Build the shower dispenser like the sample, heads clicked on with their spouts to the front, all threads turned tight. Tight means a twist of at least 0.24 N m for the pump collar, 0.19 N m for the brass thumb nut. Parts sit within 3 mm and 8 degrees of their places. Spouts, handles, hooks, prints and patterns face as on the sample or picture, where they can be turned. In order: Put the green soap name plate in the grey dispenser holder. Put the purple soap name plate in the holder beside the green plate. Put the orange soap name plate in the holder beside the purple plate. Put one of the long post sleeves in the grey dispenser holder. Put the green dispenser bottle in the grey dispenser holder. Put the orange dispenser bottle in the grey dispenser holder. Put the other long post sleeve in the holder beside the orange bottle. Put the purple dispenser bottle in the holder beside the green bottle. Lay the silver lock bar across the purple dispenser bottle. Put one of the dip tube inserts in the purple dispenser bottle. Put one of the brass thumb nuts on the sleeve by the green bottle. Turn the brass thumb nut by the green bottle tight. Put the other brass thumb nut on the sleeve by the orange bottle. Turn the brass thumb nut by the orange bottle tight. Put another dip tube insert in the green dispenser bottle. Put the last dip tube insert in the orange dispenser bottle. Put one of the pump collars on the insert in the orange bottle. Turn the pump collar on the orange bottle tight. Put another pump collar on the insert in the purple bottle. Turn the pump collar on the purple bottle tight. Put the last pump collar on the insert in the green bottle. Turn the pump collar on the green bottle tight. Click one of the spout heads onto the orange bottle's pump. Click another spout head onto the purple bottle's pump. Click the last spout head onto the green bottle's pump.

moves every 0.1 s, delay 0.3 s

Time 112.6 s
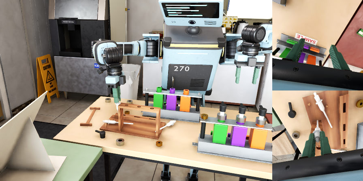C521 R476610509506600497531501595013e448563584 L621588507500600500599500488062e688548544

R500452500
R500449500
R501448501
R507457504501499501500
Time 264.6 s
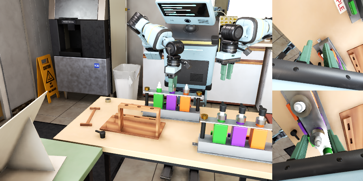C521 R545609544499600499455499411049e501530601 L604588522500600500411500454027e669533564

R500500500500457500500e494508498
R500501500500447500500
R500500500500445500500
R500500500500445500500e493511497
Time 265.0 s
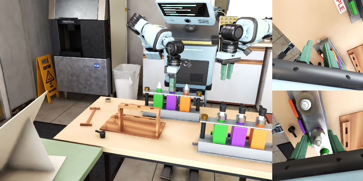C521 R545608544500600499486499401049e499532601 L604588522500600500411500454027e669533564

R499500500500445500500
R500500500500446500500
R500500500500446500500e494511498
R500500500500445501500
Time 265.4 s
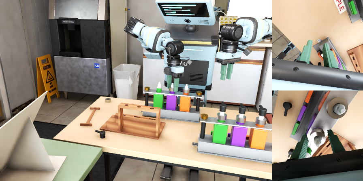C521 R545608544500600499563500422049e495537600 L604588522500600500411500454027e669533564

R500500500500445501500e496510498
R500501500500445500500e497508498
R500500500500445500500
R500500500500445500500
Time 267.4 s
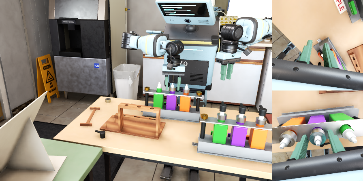C521 R545608544499600500400499493049e489554597 L604588522500600500411500454027e669533564

R500500500500488500500
hold
hold
R500500500500500500483
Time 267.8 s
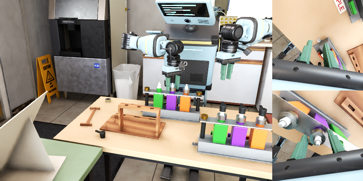C521 R545608544499600500415499447049e489555597 L604588522500600500411500454027e669533564

hold
hold
hold
hold
hold
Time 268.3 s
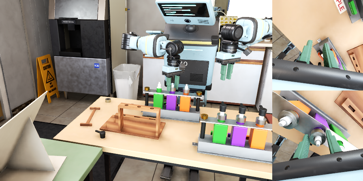C521 R545608544499600500415499447036e489555597 L604588522500600500411500454027e669533564

R500500500500523500500
R500500500500546500500
R500500500500555500500e500494501
R500500500500555500500
R500500500500555500500e501493501 Le500499501
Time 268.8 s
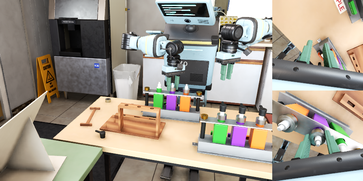C521 R545609544499600500403499477035e489555597 L604588522500600500411500454027e669533564

R500500501500555500500
R500500501500555500500e500493502
R500500500500555500500
R500500500500555500500e503493500
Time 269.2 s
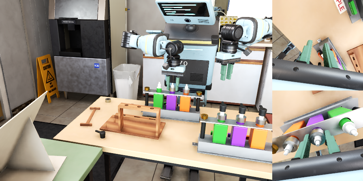C521 R545609544500600499417500555035e490553597 L604589522500600500411500454027e669533564

R500500500500555500500
R500500500500556500500e502493501
R500500500500556500500
R500500500500555500500e502491502
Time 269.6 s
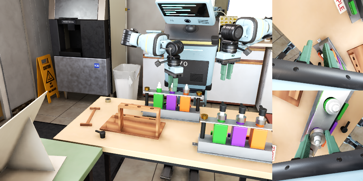C521 R545609544499600499484501599035e490550598 L604588522500600500411500454027e669533564

R500500500500555500500
R500500500500555500500e503492501
R500500500500555500500
R500500500500555500500e504489502
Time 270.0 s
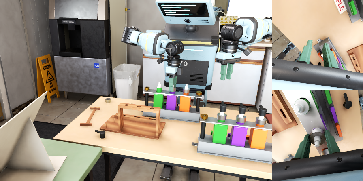C521 R545609544499600499561501579035e491546598 L604588522500600500411500454027e669533564

R500500500500555500500
R500500500500555500500e504490502
R500500500500555500500
R499500500500556500500e505488503
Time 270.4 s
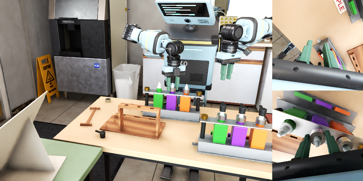C521 R545609544499600499600501509035e493543599 L604588522500600500411500454027e669532564

R500500500500556500500
R500500500500555500500
R500500500500555500500e507487503
R500500500500555500500
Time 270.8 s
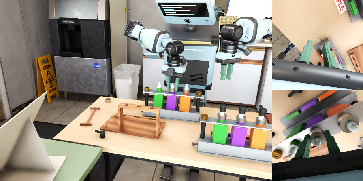C521 R545609544499600500574500433035e495538599 L604588522500600500411500454027e669533564

R500500500500555500500
R500500500500555500500e508488503
R500500500500551500500
R500500500500532500500
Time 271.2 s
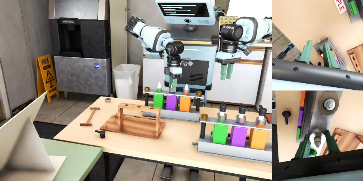C521 R545609544499600500501500400035e498534600 L604588522500600500411500454027e669533564

R500500500500512500500
hold
hold
R500500500500500500513
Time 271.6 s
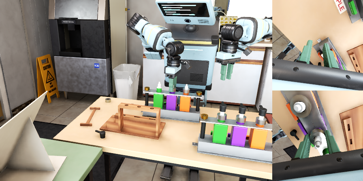C521 R545609544500600500454500411035e500531601 L604588522500600500411500454027e669532564

hold
hold
hold
R500500500500496500500
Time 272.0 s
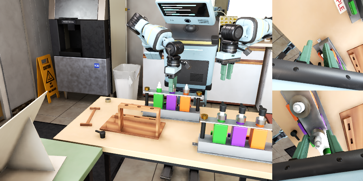C521 R545609544500600500454500411048e500531601 L604588522500600500411500454027e669532564

R500500501500476500500
R500500501500455500500e493509498
R500500500500445500500
R500500500500443500500e493510498
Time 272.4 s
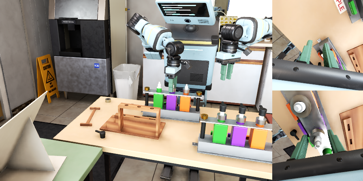C521 R545609544500600500467500405048e499532601 L604588522500600500411500454027e669532564

R499500500500443500500
R500500500500443500500
R500501500500443500500e494511498
R500500500500443500500
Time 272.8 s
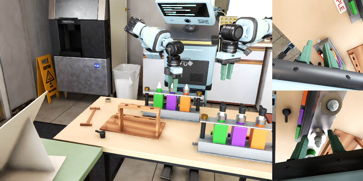C521 R545609544500600499548500412048e496536600 L604588522500600500411500454027e669532564

R500500500500443501500
R500500500500442500500e497510497
R500500500500443500500
R500500500500443500500e497507499
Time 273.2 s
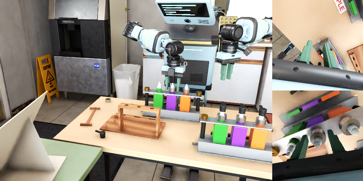C521 R545609544499600499598501478048e493542599 L604588522500600500411500454027e669533564

R500501500500443500500
R500500500500443500500
R500500500500442501500e498509498
R500500500500447501500
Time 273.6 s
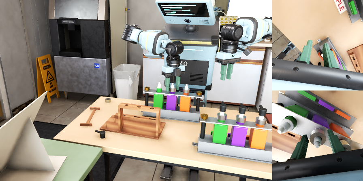C521 R545609544500600499581501559048e491545598 L604588522500600500411500454027e669533564

R501500500500467500500
R500501500500488500500
hold
R500499500500500500500
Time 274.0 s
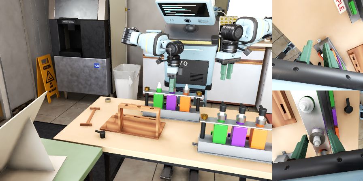C521 R545609544499600499523501597048e490549598 L604588522500600500411500454027e669532564

hold
R500500500500500500484
hold
hold
hold
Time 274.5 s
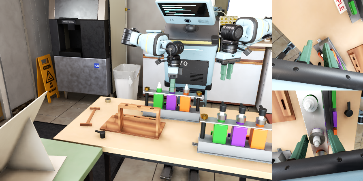C521 R545609544499600499521501598046e490549598 L604588522500600500411500454027e669532564

hold
R500500500500500500497
R500500500500500500497
R500500500500500500497
hold
R500500500500504500500e502496500
R500500500500522500500e503494500
R500500500500542500500
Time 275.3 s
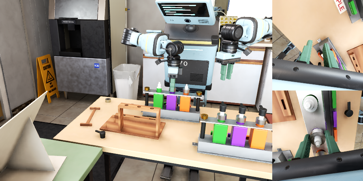C521 R545609544499600499521501598035e490549598 L604588522500600500411500454027e669532564

R500500500500551500500e503492501
R500500500500553500500
R500500500500554500500e503490502
R500500500500554500500
